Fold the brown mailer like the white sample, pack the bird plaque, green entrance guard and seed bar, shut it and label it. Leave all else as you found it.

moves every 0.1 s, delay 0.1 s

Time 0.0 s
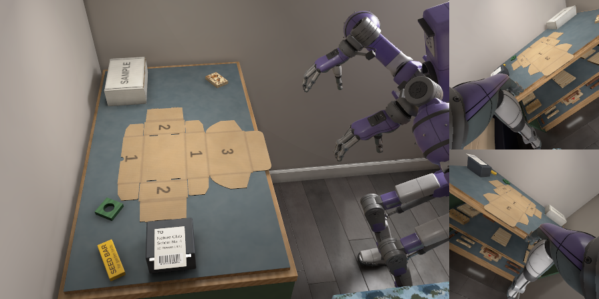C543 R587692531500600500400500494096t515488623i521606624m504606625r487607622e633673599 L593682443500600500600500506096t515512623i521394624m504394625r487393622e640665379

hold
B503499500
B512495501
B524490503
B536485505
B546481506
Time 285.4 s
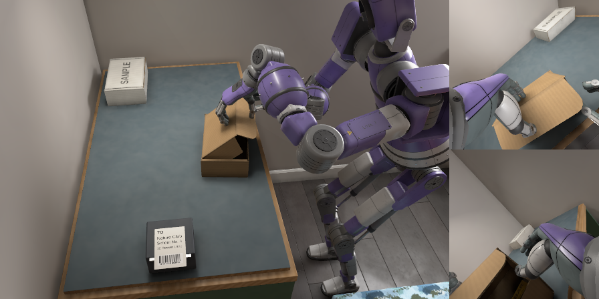C543 R522699519408517465463488592030t515524625i521569626m504569626r488570621e595723576 L513686485516599499599484496062t515492624i521414625m504414625r488415622e558658418

R458506525506484484500
R458497525507481480500e481461545 Lm501501500
R468488523507481479500e481456541 Lm501501500
R471485518507481477500
R467490511506482473500
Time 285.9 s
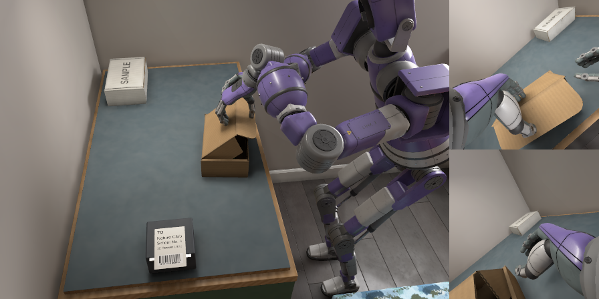C543 R505699531433549444435496575030t515524625i521569626m504569626r488570621e588706599 L513686486516599499599484496062t515492624i521414625m504415625r488415622e558658418

R462496504505483471500
R456502497505486471500
R450506491504489471500
R452511479503491474500
R460515467502493481500
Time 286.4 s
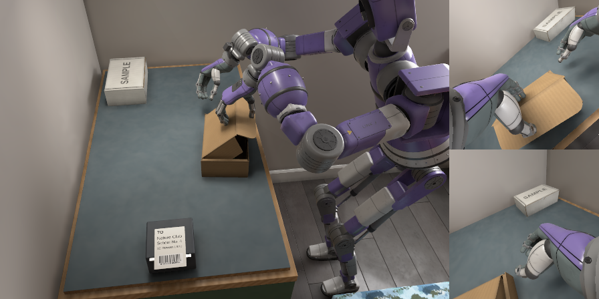C543 R484700530483576437423530557030t515524625i521569626m504569626r488570621e565689595 L513686486516599499599484496062t515492624i521414625m504415625r488415622e558658419

R471519455502496489500
R480522447e477497453 Lm499500500
R487520451
R492515464
R496509479
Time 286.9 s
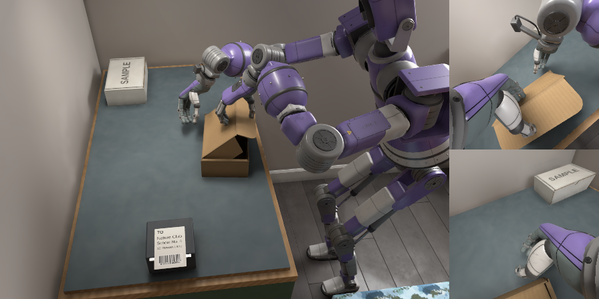C543 R472710507498579438425540553030t515524625i521569626m504569626r488570621e549686570 L513686486516599499599484496062t515492624i521414625m504415625r488415622e558658419

hold
R499501498
R500500500500500500500
hold
R501501498 L499501501500500501500
R501503494 L498503502500499502500m501501500
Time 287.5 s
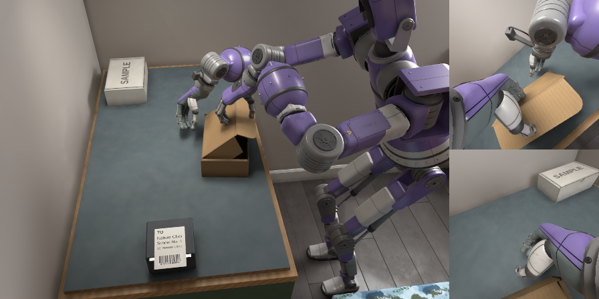C543 R471711504497579438425539553030t515524625i521569626m504569626r488570621e548686566 L513686486516599499599484496062t515492624i521414625m504415625r488415622e558658418

R503505489 L497505504500498505500
R504506485500499500500 L496507505500498508500
R505508482 L496510504501499511500
R505508481500499500500 L496512501501499512500
R504507483 L496512500500500510500m500499500
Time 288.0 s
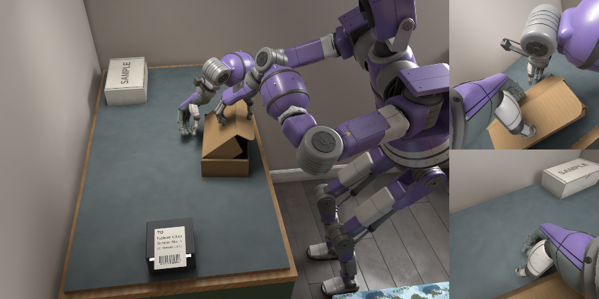C543 R473714497498579438425539553030t515524625i521569626m504569626r488570621e548688562 L511689487504600500600496498063t514492624i521414625m504415625r488415622e558660418

R502505488500499500500 L494513501500500508500
R501503494 L493514500500500506500
L493513500500500506500
L497513500500500508500t500497500
R500500500 L502513499500500511500i501501500m499500500
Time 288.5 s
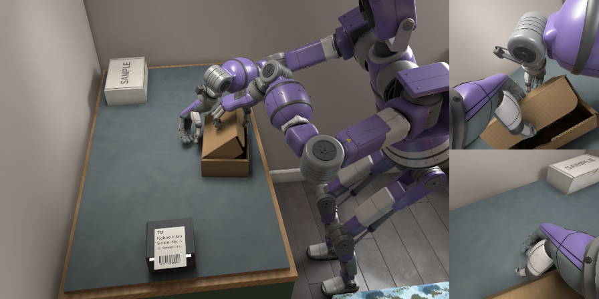C543 R474716492499579438424539552030t515524625i521569626m504569626r488570621e548689558 L507695488490599500599510498065t515494624i521414625m504414625r488415622e560665416

L505513499500500512500m499501500
L506513499500500512500t500496501
L506512499500500511500t500495501
L505509500500500508500e504506496
L502506500500499505500t500497500i500503500r500502500
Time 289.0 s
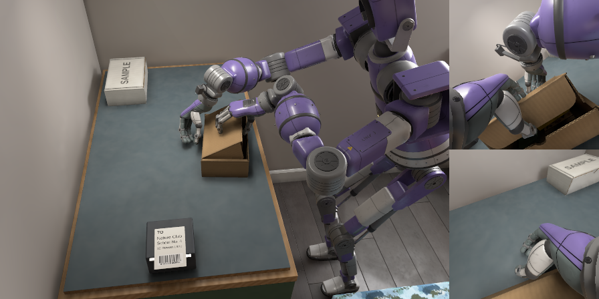C543 R474716492499579438424539552030t515524625i521569626m504569626r488570621e548689558 L509701488469595500595531498064t515493625i521414625m504414625r488415622e563672413

Lt500493500i500506500m500503500r500505500
L500502499t500494500
Lr500501499
Lt501494500m500503500
L500501500500500499500
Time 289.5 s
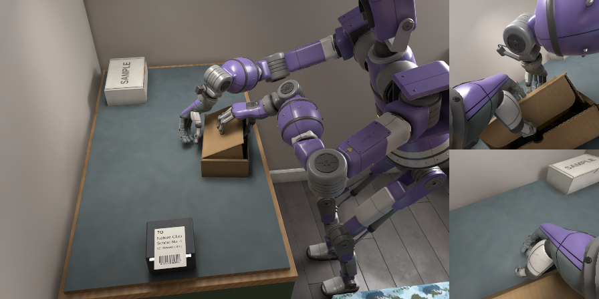C543 R474716492499579438424539552030t515524625i521569626m504569626r488570621e548689558 L509702488464593501593536499062t515491625i521415625m504414625r487417622e564672412

L501502500500501498500r500501500
L502502501500501496500
L504503501500501493500
L504504502499501491500t500496500
L503504501499501490500t500498500m501503500
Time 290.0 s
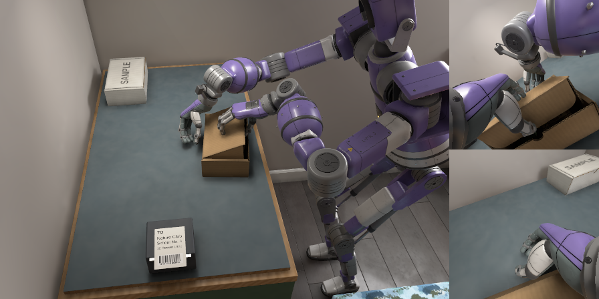C543 R474716492499579438424539552030t515524625i521569626m504569626r488570621e548689558 L511702488470595501595530498061t515490625i521415625m503413625r487417621e564672412

L502503501500501492500i500504501m501503500
L501503501500501494500
Lt500494500i500505500m501506500r500501500
hold
hold
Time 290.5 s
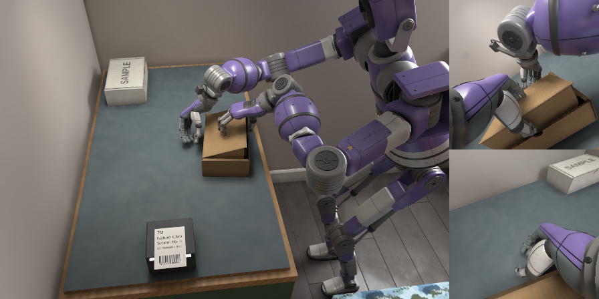C543 R474716492499579438424539552030t515524625i521569626m504569626r488570621e548689558 L511702488478598501598522497064t515492625i521415625m503412625r488418621e563671413

R499499501 Li500504500m501505500r500501500
R497492507 L501503501500500499500t500497500i500502500m500502500
R495483515 L502504501t500501500i500499500m500499500r500499500
R499476529 L503504501500501500500i500499500r500498500
R506473542e504491535 L504505501t500501500i500499500m500499500r500497500
R514476552e510494545 L504505501500500500500t500501500i500499500m500498500r500497500
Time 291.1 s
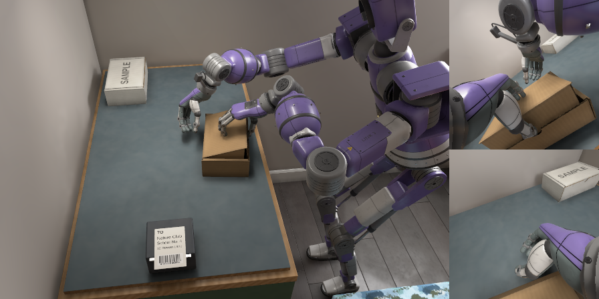C543 R474708501499579438424539552030t515524625i521569626m504569626r488570621e548687563 L512703488477597501597523496069t515495625i521412625m503410625r487417621e563671413

R520478556e516497549 L504506501500500500500t500503500i500498500m500498500r500496500
R524481557502498500500e520497548 L504508501500501500500t500506500i500493500m501495500r500489500
R525482553504494501500e521493545 L504510500i501493500m501495500r500489500
R527487544510486504500 L503512500i501495500m502496500r500493500
R530492533516477507500 L502512500500500497500
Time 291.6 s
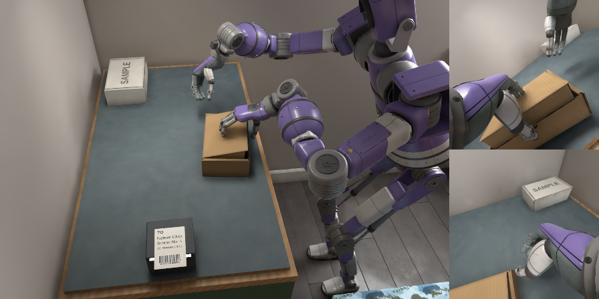C543 R486697530500581442420535549030t515524625i521569626m504569626r488570621e556684588 L514706488475597501597525496083t515501625i521403625m503402625r487404621e564673412

R532494526521470509500 L501510500t500501500m501501501
R533496521524467510500 L500508500m501502501
R535498520525466511500 Li500501500
R534498519524467510500 Li500502500m501503501
R527499515519474508500 L500503500m501503501
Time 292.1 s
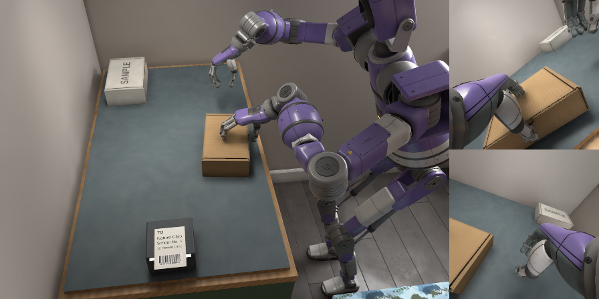C543 R504695545505598483400505504030t515524625i521569626m504569626r488570621e568677605 L514709488476597501597524496085t515502625i521403625m504401625r487404622e565675412

R517499509513482505500 Lm501504501
R508500505506491502500 Li500501500
R502500502502497500500 Lm501505501
Lm500505501
Lm500506501
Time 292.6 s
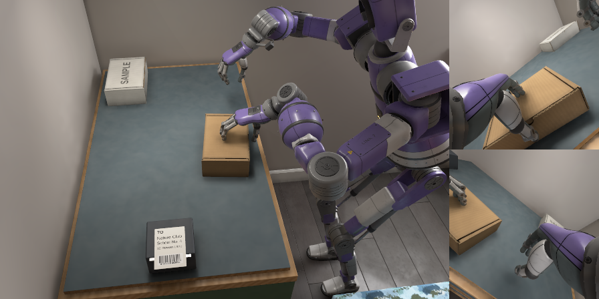C543 R510695549500600500402500482030t515524625i521569626m504569626r488570621e575673612 L514709488476597501597524496084t515502625i521405625m504401625r487404622e565675412

hold
Lm500507501
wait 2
Lm501508501
hold
Lm501508500
hold
L500499499500500499500m500508500
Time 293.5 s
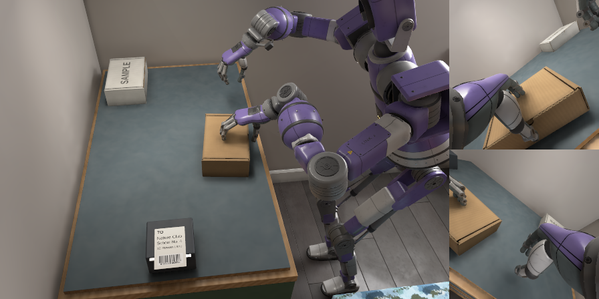C543 R510695549500600500402500482030t515524625i521569626m504569626r488570621e575673612 L514709488476597501597524496083t515502625i521405625m504403625r487404622e565675412

L501491499500500500500m500508500
L502481492e501487493
L502475481501499500500m500498500e507482482
L504479468501498498500m500495500
L506487455500498496500m500495500
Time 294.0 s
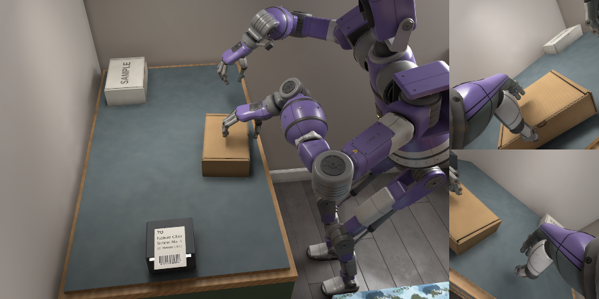C543 R510695549500600500402500482030t515524625i521569626m504569626r488570621e575673612 L515700483476597502597524497080t515502625i521405625m504409625r487404622e566670409

L506493447499498494500
L506495444499498493500e538486462
L507496445500498494500e540485466
L508496445500497494500e542486469
L509496445499497493500
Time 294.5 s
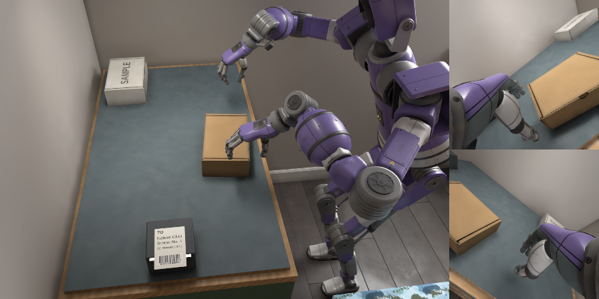C543 R510695549500600500402500482030t515524625i521569626m504569626r488570621e575673612 L519697454486599500599514501082t515502625i521405625m504405625r487404622e584664389

L509495447499498494500
L509497455499498495500
L507498468500498496500
L504499482
L501500492
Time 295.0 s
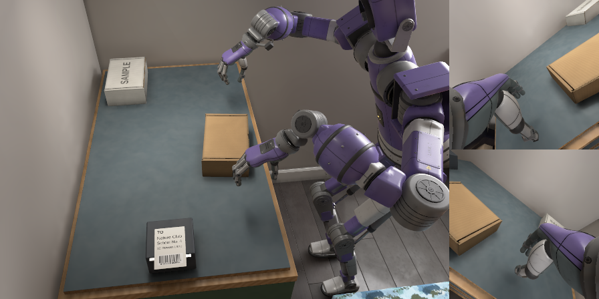C543 R510695549500600500402500482030t515524625i521569626m504569626r488570621e575673612 L524695431496600500600505504082t515502625i521405625m504405625r487404622e603659379

hold
hold
hold
B501500502
B502499508
B504499518
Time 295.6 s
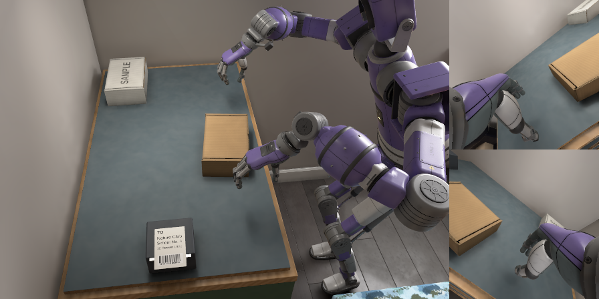C543 R510695548500600500402500482030t515524625i521569626m504569626r488570621e574673611 L524695429496600499600504505082t515502625i521405625m504405625r487404622e604658378

B507498528
B509497537
B511497544
R499500500 B513497552
B515496561
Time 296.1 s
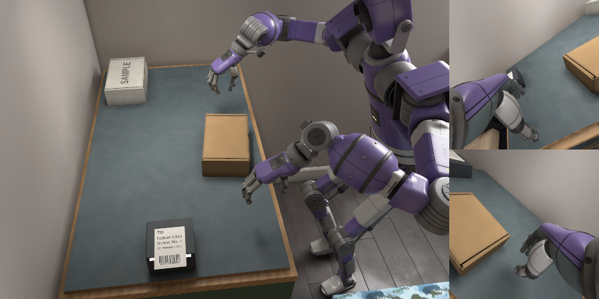C543 R500695532500600500405500469030t515524625i521569626m504569626r488570621e559673604 L530695416496600499598504518082t515502625i521405625m504405625r487404622e614658376

B516495567
B517495572
B519495576
B519496578
L500500499500500499500 B520496580
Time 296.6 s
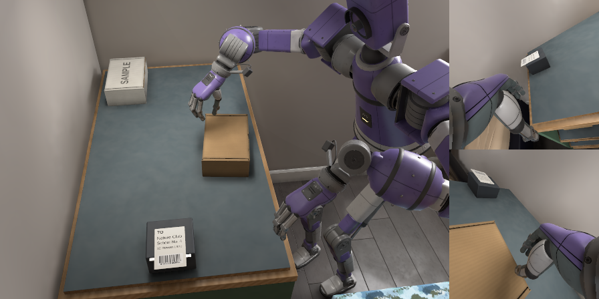C543 R488695495500600500416500445030t515524625i521569626m504569626r488570621e526673581 L547695391496600498590505543082t515502625i521405625m504405625r487404622e638658375

B520495579
B520495581
B519495581
B518495577
R501500500 B517495571
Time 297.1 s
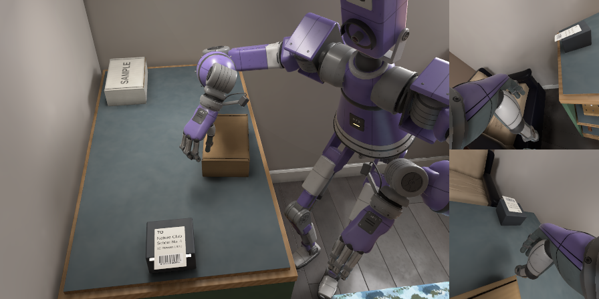C543 R486695450500600500437500423030t515524625i521569626m504569626r488570621e497673543 L574695369498600497573504568082t515502625i521405625m504405625r487404622e666658381

L500500501 B517496569
B516496564
B514496555
B512497548
B509497540
